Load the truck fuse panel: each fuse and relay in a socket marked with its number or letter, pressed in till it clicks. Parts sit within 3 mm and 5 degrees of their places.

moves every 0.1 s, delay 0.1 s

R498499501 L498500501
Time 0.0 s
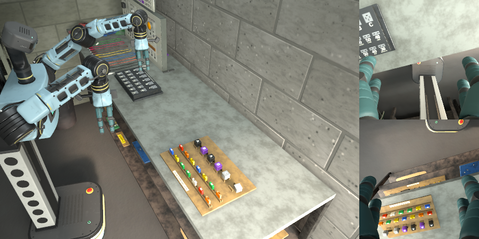C540 R437672453500600500476500597112t519434631i519566631m481566631r481434631e385638401 L459670564500600500524500403112t519566631i519434631m481434631r481566631e387641573

L492500505
L482500510
L468499518
R498499501 L455499525
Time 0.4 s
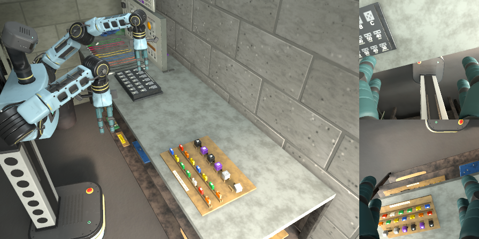C540 R437672453500600500476500597112t519434631i519566631m481566631r481434631e385638401 L455671567500600501524501403112t519566631i519434631m481434631r481566631e382637580

L445499530
L440500533e448490556
L438500534
L437499535e449508553
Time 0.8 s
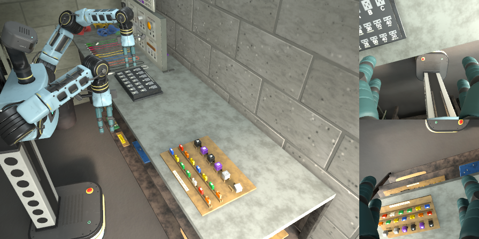C540 R437672453500600500476500597112t519434631i519566631m481566631r481434631e385638401 L436671577501600500524500403112t519566631i519434631m481434631r481566631e364631599

L440499533e453515548
L445499531
L452499527
L460499523e473520526
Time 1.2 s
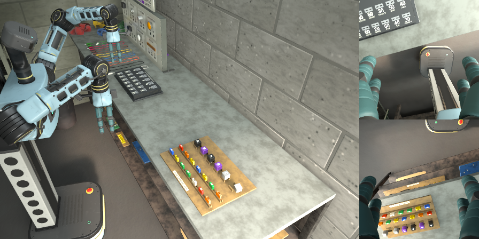C540 R437672453500600500476500597112t519434631i519566631m481566631r481434631e385638401 L418670587501600500524500403112t519566631i519434631m481434631r481566631e348636613

L472500516e483518519
L484500509
hold
hold
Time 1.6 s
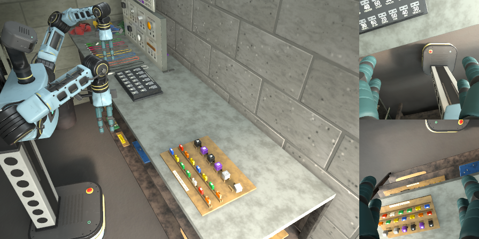C540 R437672453500600500476500597112t519434631i519566631m481566631r481434631e385638401 L411671591500600500524500403112t519566631i519434631m481434631r481566631e344641618

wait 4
L498499500
hold
hold
hold
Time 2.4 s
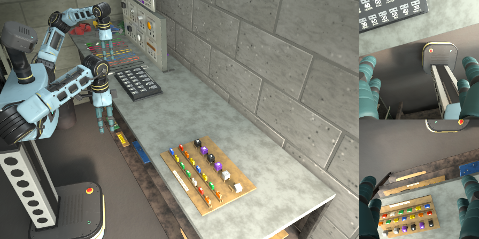C540 R437672453500600500476500597112t519434631i519566631m481566631r481434631e385638401 L410670591500600500524500403112t519566631i519434631m481434631r481566631e344641618

R499499500 L499498500
R499495500e501494501 L499494500e500495500
R499487500e501487501 L499487500e500487500
R499478500e500478501 L499478500e501479500
R498470500e500473502 L498470500e501473499
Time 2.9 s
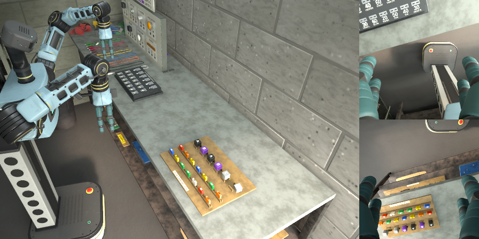C540 R437670453500600500476500597112t519434631i519566631m481566631r481434631e385634401 L411668591500600500524500403112t519566631i519434631m481434631r481566631e344638618

R498467500e500471502 L498467500e502471498
R499469500e501472502 L499469500e501472499
R499472500e501473501 L499472500e501473499
R499474500e501474500 L499474500e501474500
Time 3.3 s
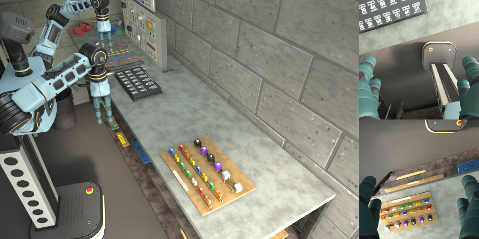C540 R437659453500600500476500597112t519434631i519566631m481566631r481434631e385625401 L410657591500600500524500403112t519566631i519434631m481434631r481566631e344628618

R499474500e500474500 L499475500e500474500
R499475499e500474500 L498475500e500475501
R499480499e501476499 L498480499e500476502
R499487500e501483498 L499487499e500483502
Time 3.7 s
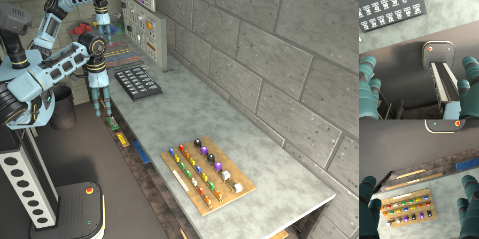C540 R437651453500600500476500597112t519434631i519566631m481566631r481434631e385616401 L410649591500600500524500403112t519566631i519434631m481434631r481566631e344620618

hold
R499498500
L499499500
hold
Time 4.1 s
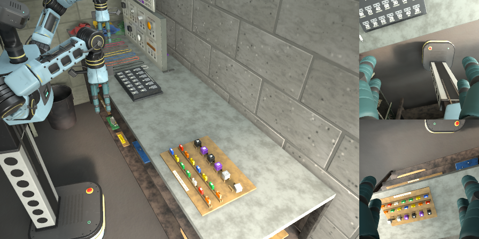C540 R437649453500600500476500597112t519434631i519566631m481566631r481434631e385614401 L411647591500600500524500403112t519566631i519434631m481434631r481566631e344618618

hold
B501501502
B505504509
B510510521
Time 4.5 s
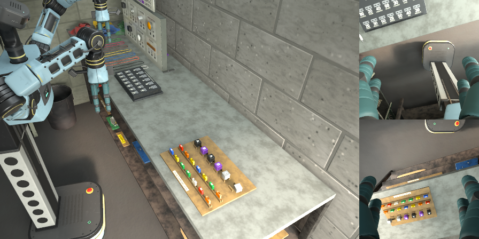C540 R438649454500600500475500597112t519434631i519566631m481566631r481434631e387614402 L410646592500600500525500403112t519566631i519434631m481434631r481566631e343618619

B516516533
B521522544
B526526553
B530530562
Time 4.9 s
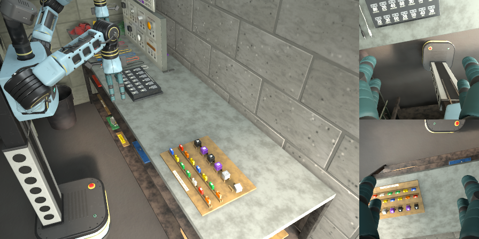C540 R449649479500600500463500593112t519434631i519566631m481566631r481434631e405614421 L404647612500600500537500407112t519566631i519434631m481434631r481566631e334618631

B533534569
B535537574
B536539577
B536540579
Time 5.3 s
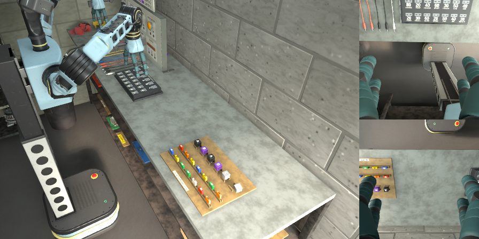C540 R462649524500600500444500583112t519434631i519566631m481566631r481434631e430614458 L389647645500600500556500417112t519566631i519434631m481434631r481566631e316618648

B536540579
B536538577
B534536573
B532533568
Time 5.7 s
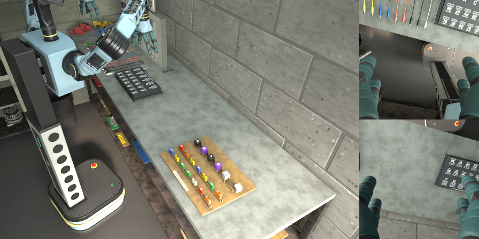C540 R463649575500600500427500568112t519434631i519566631m481566631r481434631e447614502 L364647675500600500573500432112t519566631i519434631m481434631r481566631e293618661

R499500497 B529530561
B525525552
B520520542
B515515531
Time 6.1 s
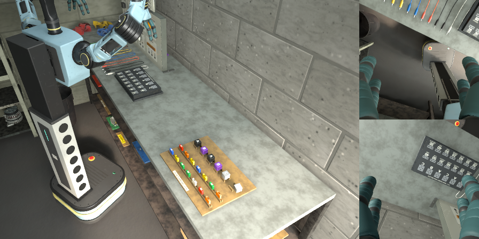C540 R456649609500600500417500555112t519434631i519566631m481566631r481434631e453614534 L343647693500600500583500445112t519566631i519434631m481434631r481566631e276618667

B509510519
B504504508
hold
hold
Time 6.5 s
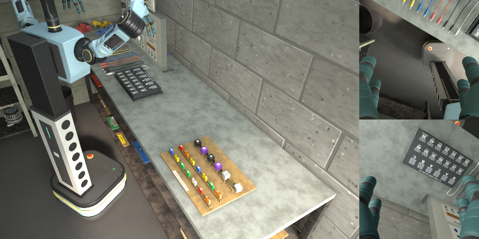C540 R454648616500600500415500552112t519434631i519566631m481566631r481434631e454614541 L338647696500600500585500448112t519566631i519434631m481434631r481566631e272618668

hold
hold
hold
hold
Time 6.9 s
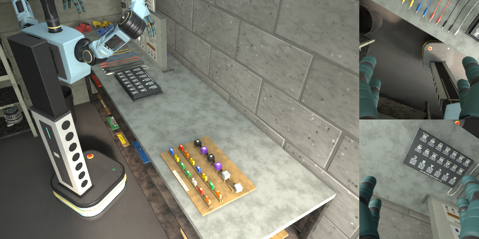C540 R455649616500600500415500552112t519434631i519566631m481566631r481434631e454614542 L339647695500600500585500448112t519566631i519434631m481434631r481566631e272618668

hold
hold
hold
hold
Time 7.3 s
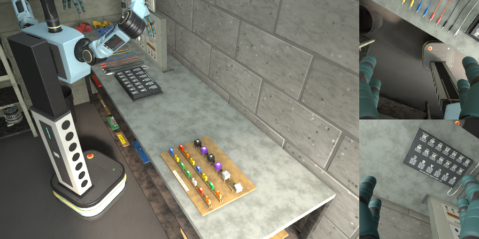C540 R455649615500600500415500552112t519434631i519566631m481566631r481434631e454614542 L339647695500600500585500447112t519566631i519434631m481434631r481566631e272618668

hold
hold
R499501499501501500500
R501506500502504502500
R502513501503509504500e503506495
